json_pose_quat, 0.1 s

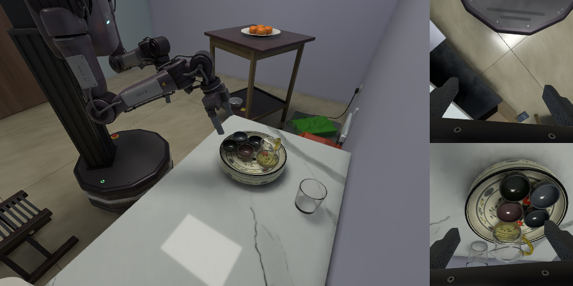R 499 -362 207, 32 -18 -93, 50 87 0, 110. L 304 -44 179, 0 0 -100, 0 100 0, 110. Camera 343 -941 609, 15 75 -64, 98 -21 -1
{"right": {"position": [0.499, -0.362, 0.207], "rotation": [0.183, 0.252, 0.949, -0.049], "gripper": 0.110}, "left": {"position": [0.304, -0.044, 0.179], "rotation": [0.001, 0.000, -1.000, -0.001], "gripper": 0.110}}

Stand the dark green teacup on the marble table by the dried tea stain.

{"right": {"position": [0.500, -0.362, 0.187]}, "left": {"position": [0.304, -0.044, 0.160], "rotation": [0.000, 0.000, -1.000, 0.000]}}
